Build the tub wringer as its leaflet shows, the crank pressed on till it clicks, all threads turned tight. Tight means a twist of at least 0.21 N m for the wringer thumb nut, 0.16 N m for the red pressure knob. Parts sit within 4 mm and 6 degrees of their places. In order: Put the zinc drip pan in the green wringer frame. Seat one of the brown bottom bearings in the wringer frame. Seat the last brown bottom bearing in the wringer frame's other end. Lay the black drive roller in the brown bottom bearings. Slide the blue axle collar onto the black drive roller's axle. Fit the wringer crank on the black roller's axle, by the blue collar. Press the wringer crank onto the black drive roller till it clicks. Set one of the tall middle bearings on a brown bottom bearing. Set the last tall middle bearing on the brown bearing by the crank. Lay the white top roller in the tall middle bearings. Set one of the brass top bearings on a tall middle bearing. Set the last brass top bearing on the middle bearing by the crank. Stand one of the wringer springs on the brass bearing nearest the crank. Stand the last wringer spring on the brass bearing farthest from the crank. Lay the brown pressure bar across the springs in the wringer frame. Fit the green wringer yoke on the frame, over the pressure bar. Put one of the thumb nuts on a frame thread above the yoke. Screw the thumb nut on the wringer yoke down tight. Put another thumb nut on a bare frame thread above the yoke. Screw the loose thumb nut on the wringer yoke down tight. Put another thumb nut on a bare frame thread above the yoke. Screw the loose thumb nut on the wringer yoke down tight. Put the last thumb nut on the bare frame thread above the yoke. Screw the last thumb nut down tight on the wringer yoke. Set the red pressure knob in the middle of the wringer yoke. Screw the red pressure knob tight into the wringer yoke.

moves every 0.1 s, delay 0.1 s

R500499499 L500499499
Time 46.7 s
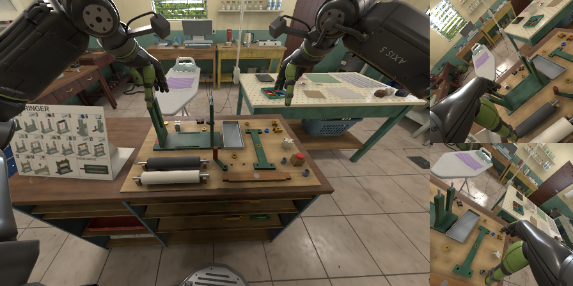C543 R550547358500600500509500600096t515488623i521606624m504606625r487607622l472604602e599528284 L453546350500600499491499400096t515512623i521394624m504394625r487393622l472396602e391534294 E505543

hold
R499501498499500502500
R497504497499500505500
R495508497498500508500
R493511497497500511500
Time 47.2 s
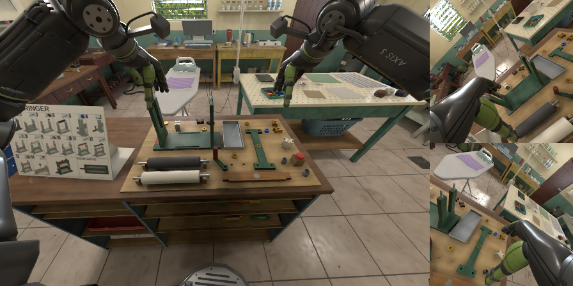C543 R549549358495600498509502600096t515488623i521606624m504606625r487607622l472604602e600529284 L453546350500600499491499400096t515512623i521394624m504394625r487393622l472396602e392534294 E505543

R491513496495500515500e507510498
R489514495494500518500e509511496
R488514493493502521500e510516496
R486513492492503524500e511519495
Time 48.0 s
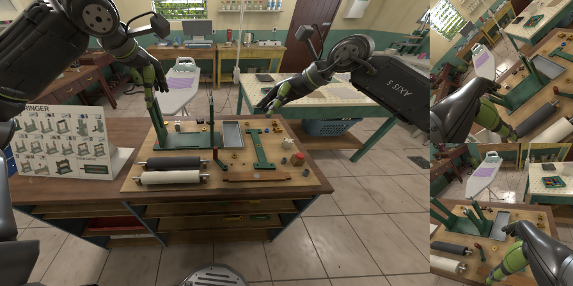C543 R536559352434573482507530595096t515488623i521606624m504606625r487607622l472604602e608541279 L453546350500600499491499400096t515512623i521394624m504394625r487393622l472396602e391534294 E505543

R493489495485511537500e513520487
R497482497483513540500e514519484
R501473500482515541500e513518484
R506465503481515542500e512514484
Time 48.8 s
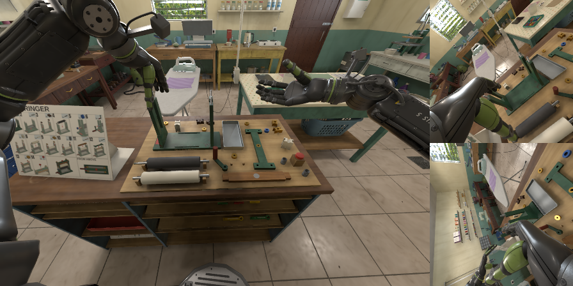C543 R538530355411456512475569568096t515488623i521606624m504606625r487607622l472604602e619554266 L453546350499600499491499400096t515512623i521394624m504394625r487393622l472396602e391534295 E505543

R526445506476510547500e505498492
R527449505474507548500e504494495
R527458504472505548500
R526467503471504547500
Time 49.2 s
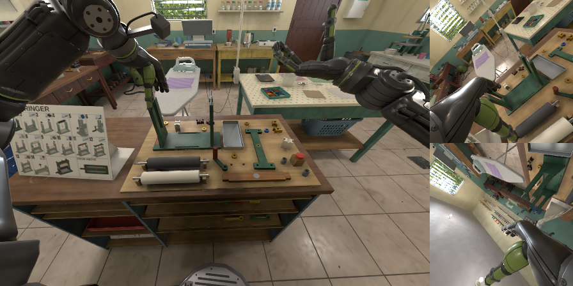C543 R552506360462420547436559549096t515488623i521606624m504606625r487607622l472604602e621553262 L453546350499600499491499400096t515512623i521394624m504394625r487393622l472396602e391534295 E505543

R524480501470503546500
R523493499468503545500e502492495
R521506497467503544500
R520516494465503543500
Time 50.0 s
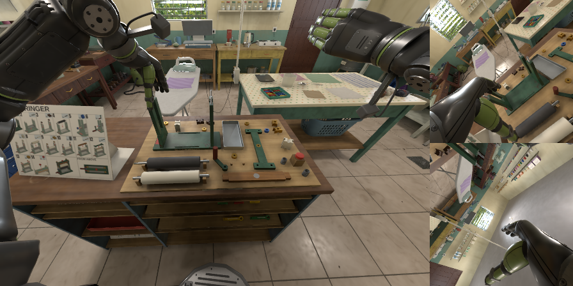C543 R575515357539508592410482540096t515488623i521606624m504606625r487607622l472604602e624547256 L453546350499600499491499400096t515512623i521394624m504394625r487393622l472396602e391534295 E505543

R516531467468512534500
R514529463470513532500
R512527461472514530500
R510523459474514527500
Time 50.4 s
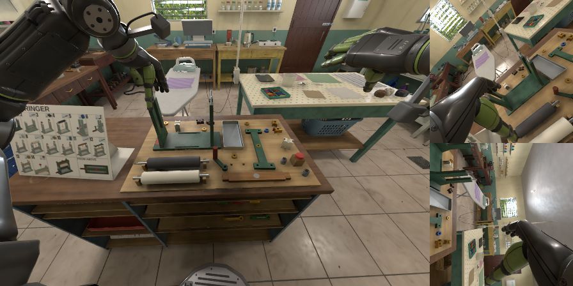C543 R581531342535565567434466567096t515488623i521606624m504606625r487607622l472604602e626546249 L453546350499600499491499400096t515512623i521394624m504394625r487393622l472396602e391534295 E505543

R508519459475514523500
R506515459477513520500e502503493
R504512461480512517500e502503492
R503510464481511514500
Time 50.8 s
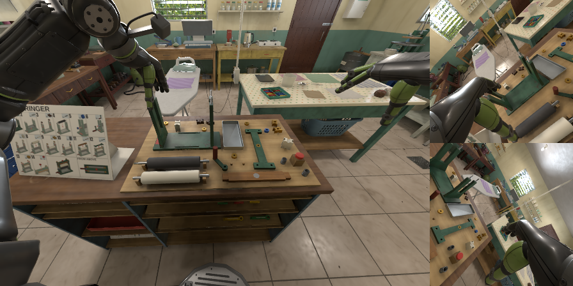C543 R584540323518592534460476588096t515488623i521606624m504606625r487607622l472604602e628546244 L453546350499600499491499400096t515512623i521394624m504394625r487393622l472396602e391534295 E505543

R503507467483510512500
R502505470486509510500
R501504474488508507500
R501503478490506505500
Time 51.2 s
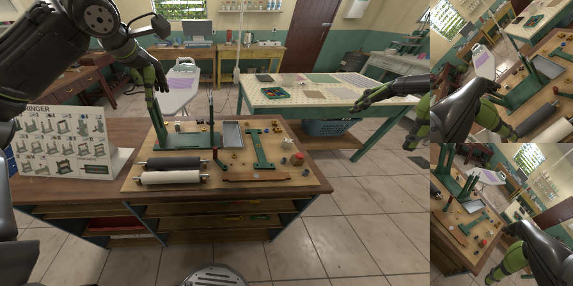C543 R585544309505599510477492597096t515488623i521606624m504606625r487607622l472604602e629546239 L453546350499600499491499400096t515512623i521394624m504394625r487393622l472396602e391534295 E505543

R501501484493504504500
R500500488495503503500
R499500493
hold
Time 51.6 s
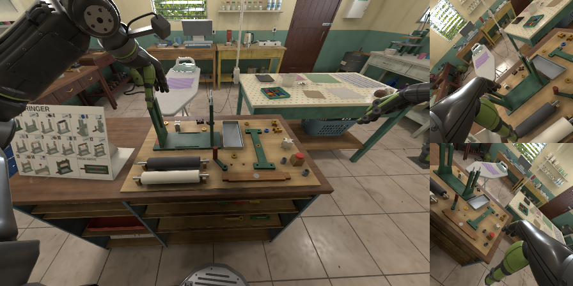C543 R585545302500600500483500599096t515488623i521606624m504606625r487607622l472604602e629546237 L453546350499600499491499400096t515512623i521394624m504394625r487393622l472396602e391534295 E505543

hold
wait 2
R499498499
R498497498
hold
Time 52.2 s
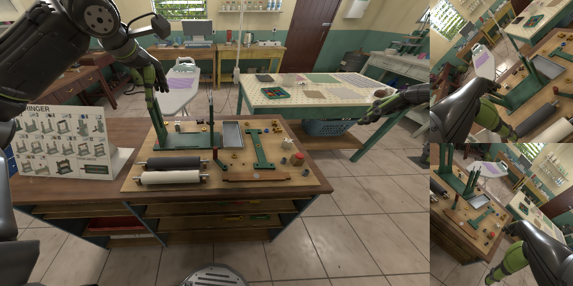C543 R585545302500600500483500599096t515488623i521606624m504606625r487607622l472604602e629546237 L453546350499600499491499400096t515512623i521394624m504394625r487393622l472396602e391534295 E505543

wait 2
Rt500499499i500502499
Rt500492497i500509496m500505498r500502499
Rt498485492i500517490m500512493r500509495l499505497
Rt499480487i500522484m500520486r500516490l499511492
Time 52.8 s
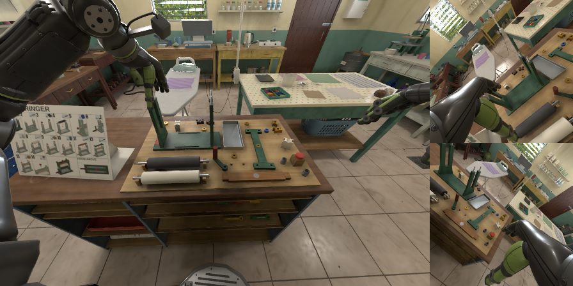C543 R585545302500600500483500599096t515486622i521606624m504607625r487607621l472604602e629546237 L453546350499600499491499400096t515512623i521394624m504394625r487393622l472396602e391534295 E505543

Rt502484487i500517487m500515489r500517488l498517485
Ri500510490m500510491
Rt501496495i500504495m500506494r500508493
Rt497499498r500506495l500504495
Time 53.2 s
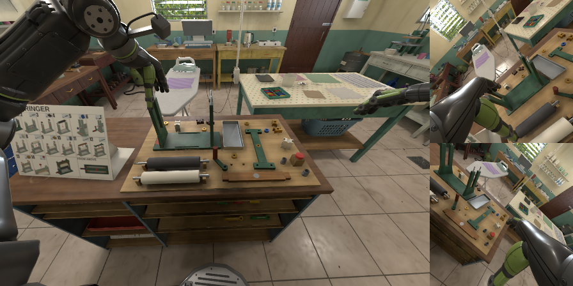C543 R585545302500600500483500599096t516465608i521628609m504626612r487625609l470620590e629546237 L453546350499600499491499400096t515512623i521394624m504394625r487393622l472396602e391534295 E505543

Rt499499499m500502498l499504495
Rm500501500 L494499493500501500500
L487498485500503500500
L477498474501505500500
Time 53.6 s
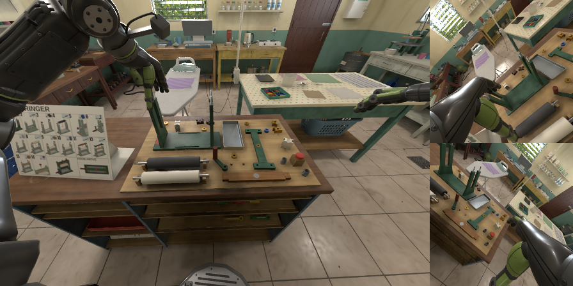C543 R585545302500600500483500599096t515464606i521629607m504630608r487631605l470623586e629546237 L452546350499600499491499400096t515512623i521394624m504394625r487393622l472396602e390534294 E505543

L468498465501507500500
L462497460500509500500
L462497459499509500500
L463498460499509500500
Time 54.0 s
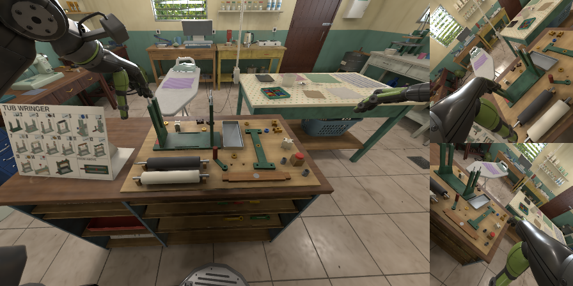C543 R585545302500600500483500599096t515464606i521630607m504631608r487631605l470624585e629546237 L440546337499600500481500402096t515512623i521394624m504394625r487393622l472396602e379538283 E505543

R500500500499500500500 L464498461500509500500
L468498465500508500500
R500499499 L475498472500506500500
L485498483
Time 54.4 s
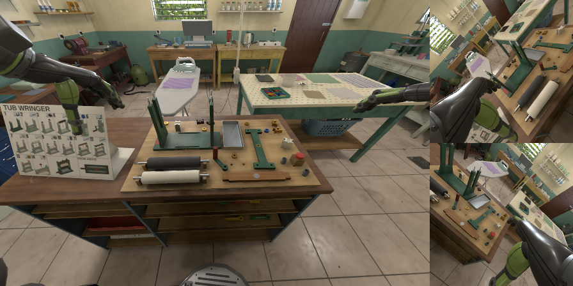C543 R585545302500600499483501599096t515464606i521630607m504631608r487631605l470624585e629546238 L426545321500600501469500405096t515512623i521394624m504394625r487393622l472396602e368544265 E505543

L494499493499501500500
hold
hold
hold
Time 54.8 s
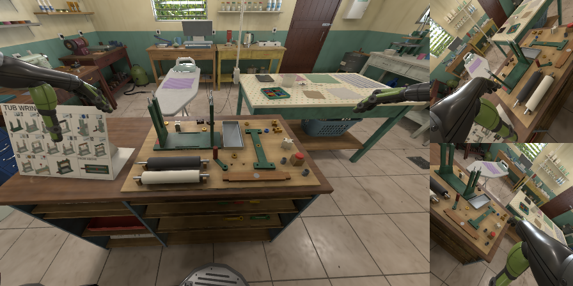C543 R585545302500600499483501599096t515464606i521630607m504631608r487631605l470624585e629546238 L422545316500600500466500406096t515512623i521394624m504394625r487393622l472396602e366545260 E505543

L500499499 B501501504
B503503513
B507506525
B510509538
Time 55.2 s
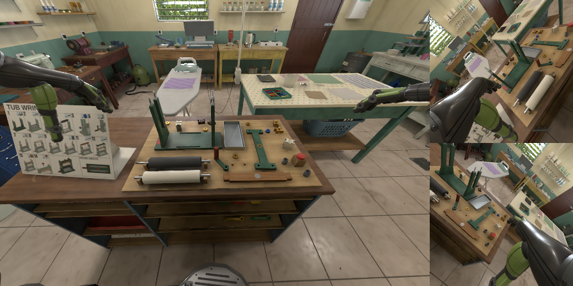C543 R585545302500600499483501599096t515464606i521630607m504631608r487631605l470624585e629546238 L422545316500600500466500406096t515512623i521394624m504394625r487393622l472396602e366545260 E505543

B513512549
B516514559
B518516567
B518517572
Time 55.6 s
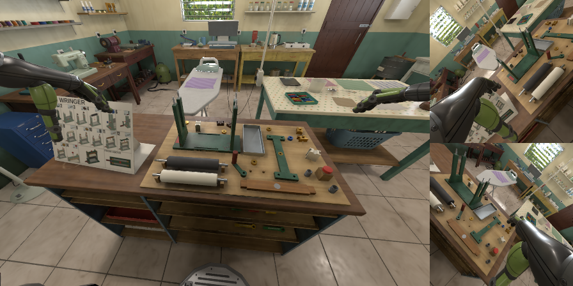C543 R585545302500600499483501599096t515464606i521630607m504631608r487631605l470624585e629546238 L421545316500600500466500406096t515512623i521394624m504394625r487393622l472396602e366545260 E505543

B519518576
B520519577
B519519576
B518518572
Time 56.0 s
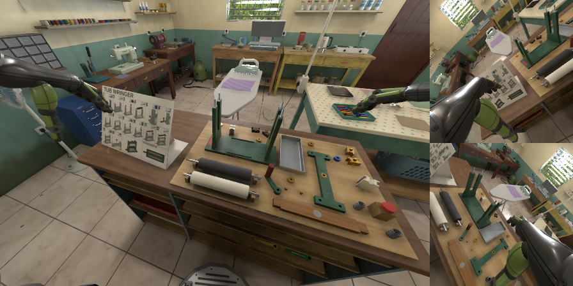C543 R585545302500600499483501599096t515464606i521630607m504631608r487631605l470624585e629546238 L422545316500600500466500406096t515512623i521394624m504394625r487393622l472396602e366545260 E505543

B517516566
B516514560
B513512550
B510509539
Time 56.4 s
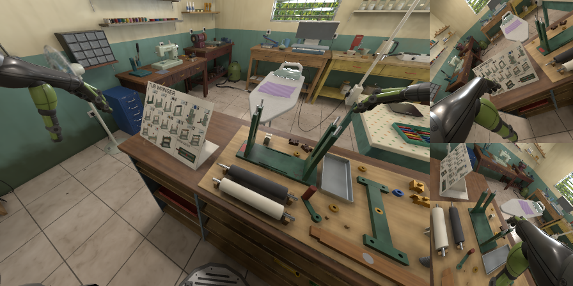C543 R585545302500600499483501599096t515464606i521630607m504631608r487631605l470624585e629546237 L422545316500600500466500406096t515512623i521394624m504394625r487393622l472396602e366545259 E505543

B507506526
B504503514
hold
hold
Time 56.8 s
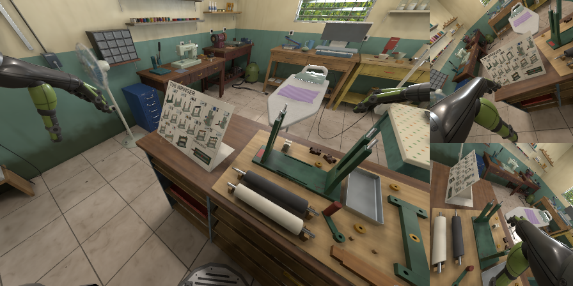C543 R585545302500600499483501599096t515464606i521630607m504631608r487631605l470624585e630546237 L422545316500600500466500406096t515512623i521394624m504394625r487393622l472396602e366545259 E505543

hold
hold
hold
hold
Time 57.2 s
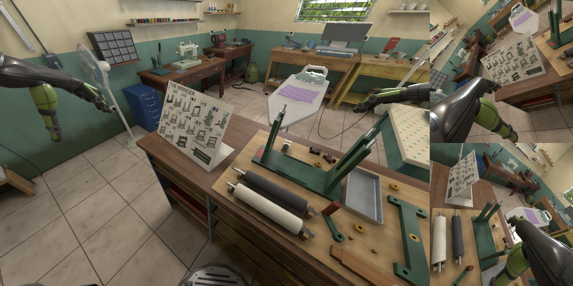C543 R585545302500600499483501599096t515464606i521630607m504631608r487631605l470624585e629546238 L422545316500600500466500406096t515512623i521394624m504394625r487393622l472396602e366545260 E505543

E491500
E467500
E434499
E401499
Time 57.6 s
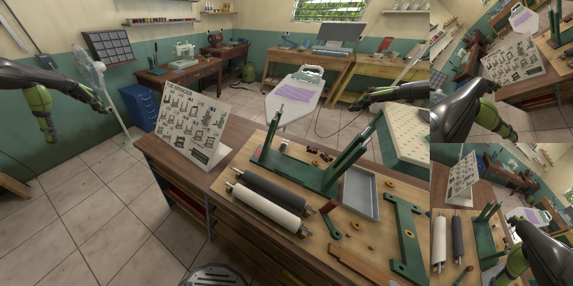C543 R582545305500600499479501598096t515464606i521630607m504631608r487631605l470624585e628546243 L418545313500600500470500405096t515512623i521394624m504394625r487393622l472396602e365545255 E503543

E377499
E367499
E374498
E395499
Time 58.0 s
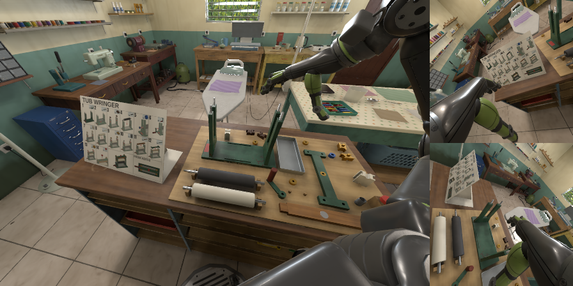C543 R536545336500600499437501578096t515464606i521630607m504631608r487631605l470624585e606546302 L387545269500600500516500401096t515512623i521394624m504394625r487393622l472396602e366545192 E476542

E429499
hold
hold
hold
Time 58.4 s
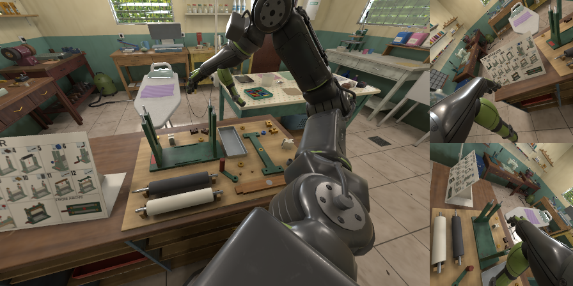C543 R494545343501600499413501550096t515464606i521630607m504631608r487631605l470624585e572546337 L379545226500600500551500414096t515512623i521394624m504394625r487393622l472396602e388545148 E454542

hold
hold
hold
R502501500t500501501i500499501m500498501r500498501l501500500
R509508502500499500500t500509508i500488510m500488510r500487510l502489511
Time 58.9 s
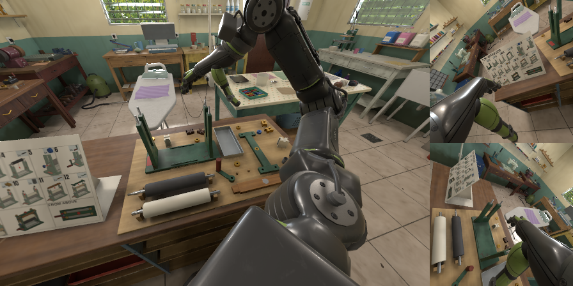C543 R492545343501600499412501548096t515464606i521630607m504631608r487631605l470623585e570546338 L379545224500600500552500415096t515512623i521394624m504394625r487393622l472396602e389545146 E453542

R517517505499498500500t500512509m500488510
R527527509499498500500t500511508i500488509m500488509r500489509l501495505
R534535511499497501500t500508505i500495504m500494504l500499501
R537538512499496501500t500502502i500499500m500499500r500497502
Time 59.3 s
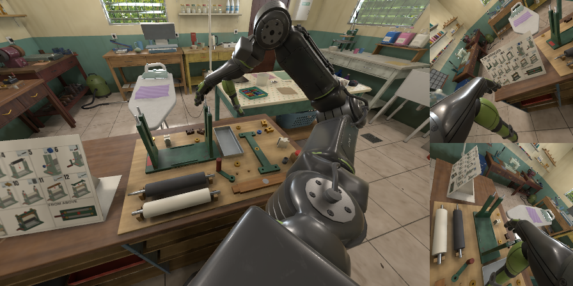C543 R501554346501600498411502546096t515475616i521617617m504617619r487618615l472613596e580549331 L379545224500600500552500415096t515512623i521394624m504394625r487393622l472396602e389545146 E453542

R537538513499496500500t500506502i500493502m500497500
R534539515498495500500t500497498i500499501m500499501e528504463
R529541519498494500500t500499499
R520542526497491501500t500503501i500502499m500501500
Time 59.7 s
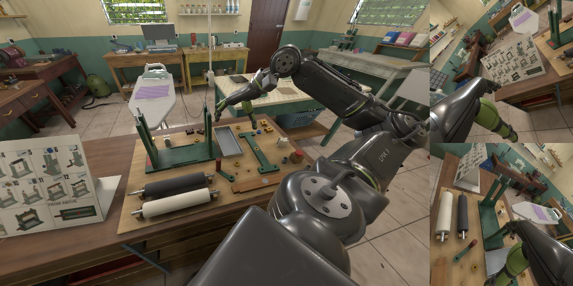C542 R516572352500600495408502539096t515478617i521614619m504615620r487616616l472613596e596551313 L379545224500600500552500415096t515512623i521394624m504394625r487393622l472396602e389545146 E453542

R511542532495487501500t500517506i500493502m500495501
R501540537494484500500t500501501i500499500m500499500
R493538540494482500500t500495498i500502499m500501500
R488537541494481501500i500504499
